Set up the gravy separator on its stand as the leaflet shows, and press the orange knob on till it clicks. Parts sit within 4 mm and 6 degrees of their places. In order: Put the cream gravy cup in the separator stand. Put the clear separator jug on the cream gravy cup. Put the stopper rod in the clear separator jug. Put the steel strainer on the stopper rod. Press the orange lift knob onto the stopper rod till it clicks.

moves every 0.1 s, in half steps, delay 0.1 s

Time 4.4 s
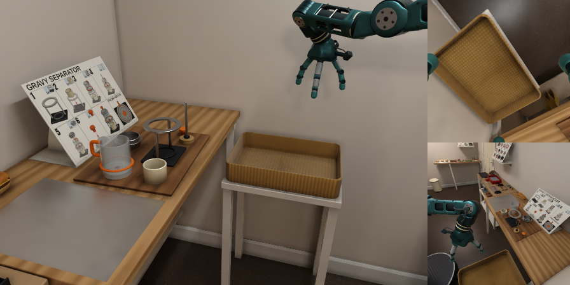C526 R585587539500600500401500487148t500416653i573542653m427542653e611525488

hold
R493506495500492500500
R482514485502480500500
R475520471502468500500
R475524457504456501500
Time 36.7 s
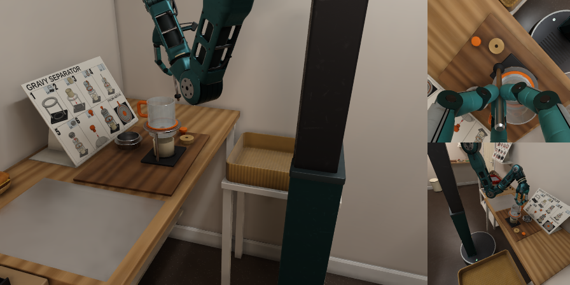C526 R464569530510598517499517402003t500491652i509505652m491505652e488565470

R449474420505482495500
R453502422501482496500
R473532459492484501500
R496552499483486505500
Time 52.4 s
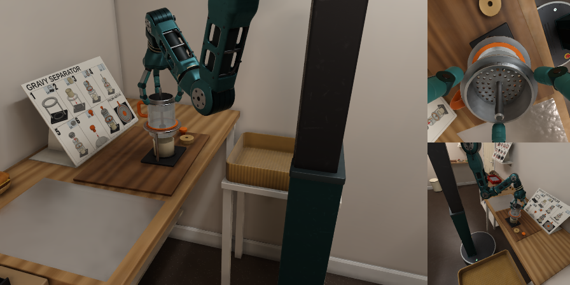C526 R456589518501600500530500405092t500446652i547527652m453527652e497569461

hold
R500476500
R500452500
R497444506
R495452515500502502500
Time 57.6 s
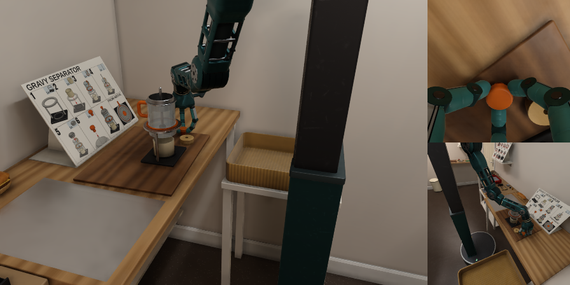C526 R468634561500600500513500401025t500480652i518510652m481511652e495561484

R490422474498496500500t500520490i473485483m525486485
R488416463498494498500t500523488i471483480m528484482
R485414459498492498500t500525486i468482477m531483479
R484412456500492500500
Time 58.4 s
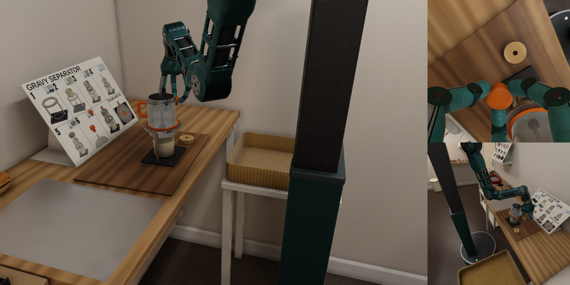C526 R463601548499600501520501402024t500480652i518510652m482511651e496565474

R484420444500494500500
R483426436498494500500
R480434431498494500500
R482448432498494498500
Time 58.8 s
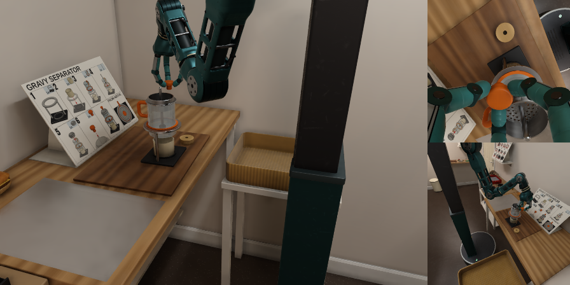C526 R460583536499600502524502403024t500480652i518510652m482511651e493565473

R483464436496494497500
R487478449496494499500
R490488464
R493496481t500523488i470483480m528485482
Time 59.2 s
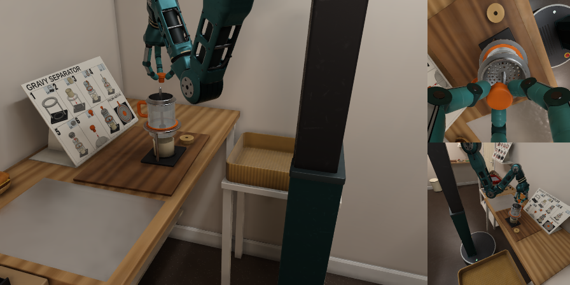C526 R456572521499600501529502404024t500480652i518510652m482511651e490565471

R497500493t500518491i476487485m522489487
Rm522489487
Rm522489487
Rm522489487
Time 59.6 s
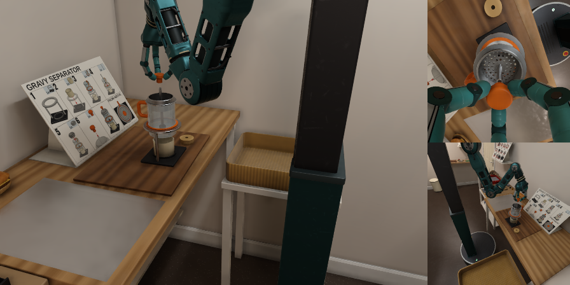C526 R455572518499600501530501405025t500480652i518510652m482511652e489565470

R500502500498498500500m522489487
R502504500m522489487
R502508500m522489487
R500510500m523489487
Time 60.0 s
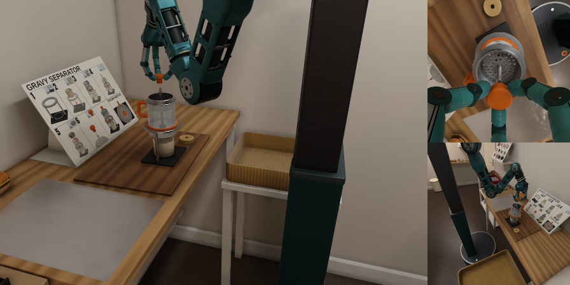C526 R455572518499600500531500405025t500480652i518510652m481511652e489565470

R500510500m523489487
R500510500m523489487
R500510500t500518491m523489487
R500510500m523489487
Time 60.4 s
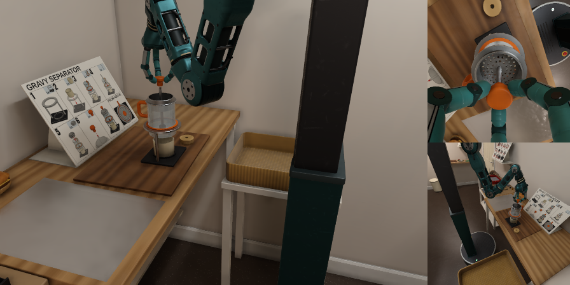C526 R456574519499600500531500405025t500480652i518510652m482511652e491566469

R500510500m523489487
R500510500m523489487
R500510500i476487485m523489487
R500510500i476487485m523489487
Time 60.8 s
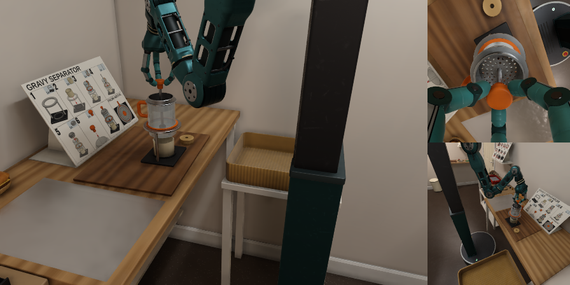C526 R456577519499600500530500405025t500480652i518510652m482511652e492566467

R500506500i476487485m523489487
Ri476487485m523489487
Ri476487485m523489487
Ri476487485m523489487
Ri476487485m523489487
R500504498i476487485m523489488
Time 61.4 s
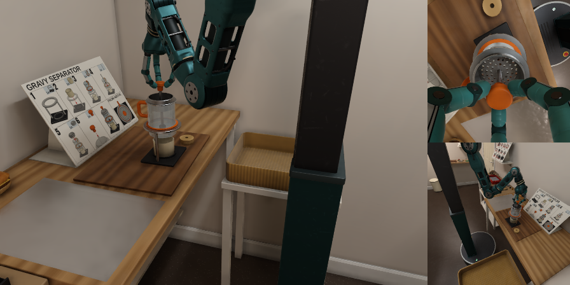C526 R456578519499600500531500405025t500480652i518510652m482511652e492567467

R500508498i476487485m523489488
R500510500i476487485m523489488
R500510500t500519491i474486484m524488486
R500514500t500521489i471484481m527487483
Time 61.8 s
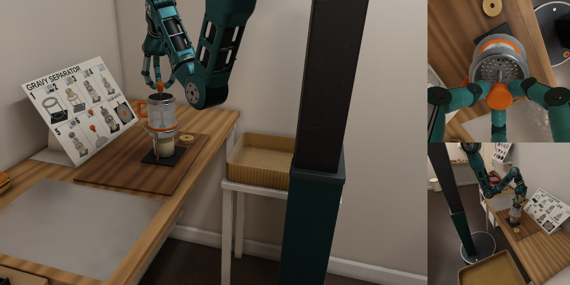C526 R456579518499600500531500405025t500480652i518510652m481511652e493567466

R500518500t500524487i469483478m530485480
R500522500t500525486i468482477m531484480
R500522500i468482477m531485480
R500522500i469482478m530483479
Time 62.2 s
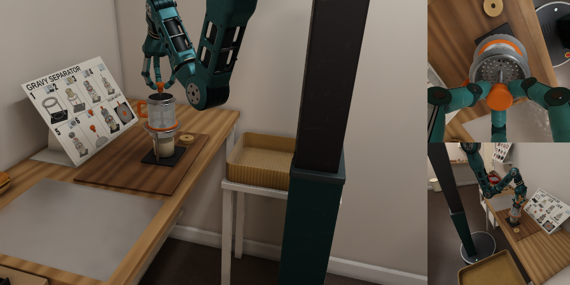C526 R456579519499600501531501405024t500481652i518510651m482511651e493567466

hold
R500516500
R500510500
R500504500
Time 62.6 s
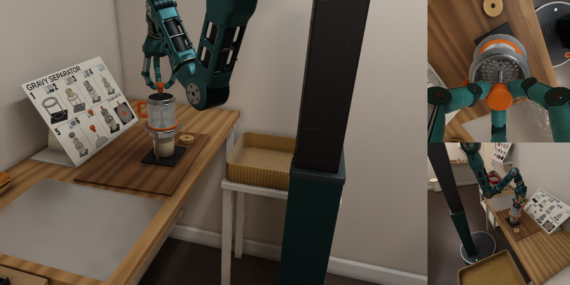C526 R456579518499600501531501405024t500481652i518510651m482511651e493567466

R500500500
R500498500
hold
Rt500520490i474485485m524486486
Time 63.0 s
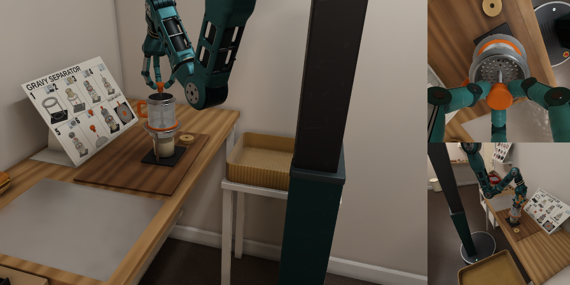C526 R456579519499600500531500405024t500481652i518510652m482511651e493567466

Rt500518491i477487487m522487488
Rt500514494i482490491m517490492
Rt500505498i493496497m506496497
Rt500499500i500500499m500500499
Ri501500499m499500499
Rt500499499i501501499m499501499
Rt500498500i501501500m499501500
Rt500494500i504502500m496503500
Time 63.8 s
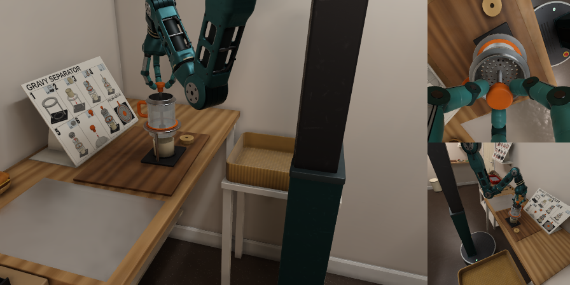C526 R456579519499600500531500405030t500478652i521512652m479512651e493567466

Rt500490500i507504500m492504501
Rt500492500
Rm496502501
hold
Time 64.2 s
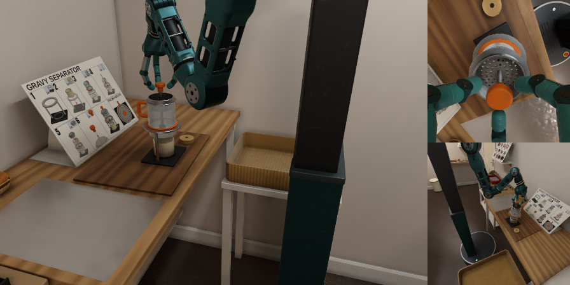C526 R456579519499600500531500405046t500468652i527515652m473516652e493567466

hold
R500476500i501500501
R496450499
R482438497506500503500
R469438494513500508500
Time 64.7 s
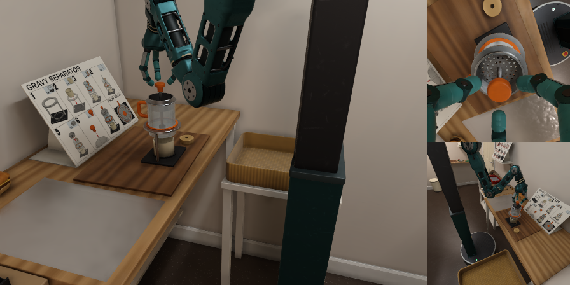C526 R456575518499600500530500405048t500468652i528516652m472516653e490565469

R463438493514500511500
R461442491512500510500
R469454492511500508500
R478468496509500508500
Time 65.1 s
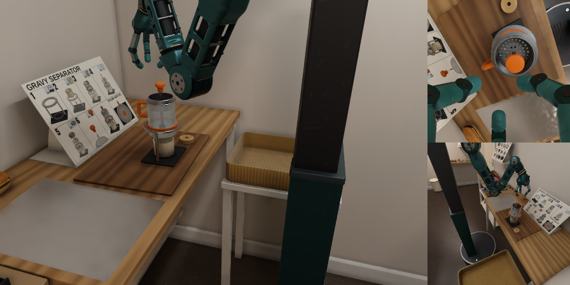C526 R448560517492599510530512405048t500468652i528516653m472516653e482562472

R488482498
hold
hold
hold
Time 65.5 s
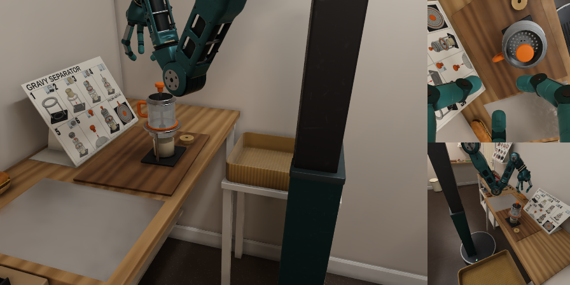C526 R444555517489598514530516406048t500468652i528516653m472516653e479560473

hold
hold
hold
hold
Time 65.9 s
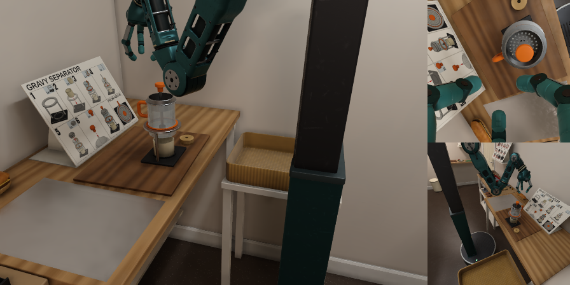C526 R444556517489598514530516406048t500468652i528516653m472516653e479560473

hold
hold
hold
hold
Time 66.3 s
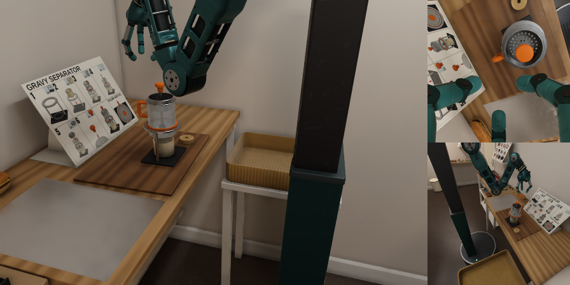C526 R444556517489598513530516406048t500468652i528516653m472516653e479560473

done
